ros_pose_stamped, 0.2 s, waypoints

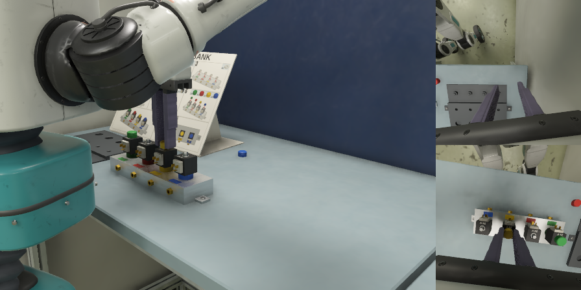R 370 -96 91, 0 0 -100, 34 94 0, 23. L 420 420 136, 0 0 -100, 19 98 0, 46. Base. Camera -366 -581 339, 86 42 -28, 44 -90 1
right_pose: {position: {x: 0.3701, y: -0.0960, z: 0.0912}, orientation: {x: 0.171, y: 0.985, z: -0.002, w: 0.000}}
right_gripper: {position: 0.0228}
left_pose: {position: {x: 0.4197, y: 0.4204, z: 0.1360}, orientation: {x: 0.095, y: 0.995, z: 0.001, w: 0.000}}
left_gripper: {position: 0.0462}
base: {forward: 0.0000, left: 0.0000, turn_left: 0.000}

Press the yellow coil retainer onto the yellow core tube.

right_pose: {position: {x: 0.3704, y: -0.0961, z: 0.0823}, orientation: {x: 0.172, y: 0.985, z: -0.001, w: -0.001}}
right_gripper: {position: 0.0003}
left_pose: {position: {x: 0.4189, y: 0.4212, z: 0.1359}, orientation: {x: 0.096, y: 0.995, z: 0.003, w: 0.000}}
base: {forward: -0.0003, left: 0.0000, turn_left: 0.000}
